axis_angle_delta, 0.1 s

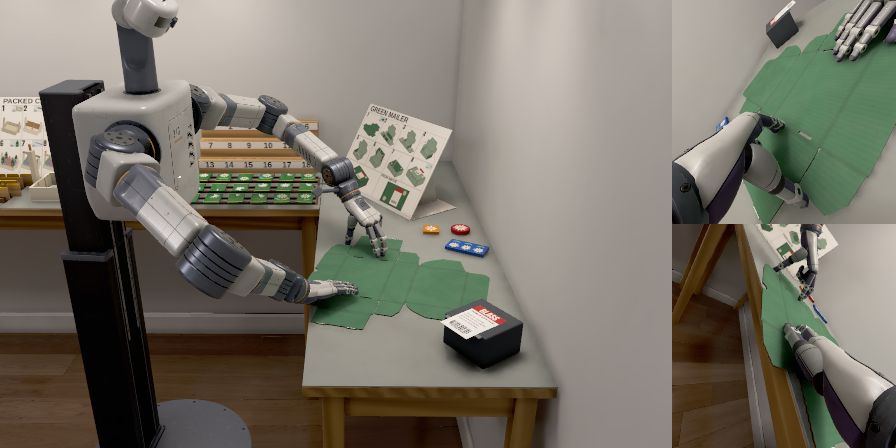R 451 -54 763, 25 12 -96, 48 84 23, 32, tips 55 104 75, 27 146 94, 3 155 100, -18 145 98, -40 123 85. L 527 240 813, 4 -2 -100, -78 62 -4, 96, tips 16 13 123, 24 -106 124, 7 -108 124, -10 -40 66, -21 -39 59. Base. Camera 619 -1363 1594, -10 91 -40, 99 10 0

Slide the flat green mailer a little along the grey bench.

right position: 0.0 -0.3 -0.6; rotation: -0.79 0.59 -0.15 1.7; gripper: 1.6; thumb: 0.1 0.0 0.0; index: -0.1 -0.7 0.8; middle: 0.3 -1.1 1.1; ring: 0.0 0.0 0.0; little: 0.0 0.0 0.0
left position: -0.5 0.1 -1.1; rotation: 0.39 0.92 0.02 2.5; gripper: 9.0; thumb: 0.2 -0.2 0.1; index: -0.1 0.0 0.0; middle: 0.0 1.8 0.3; ring: 0.0 0.0 0.0; little: 0.0 0.0 0.0
base: 0.0 0.0 0.0
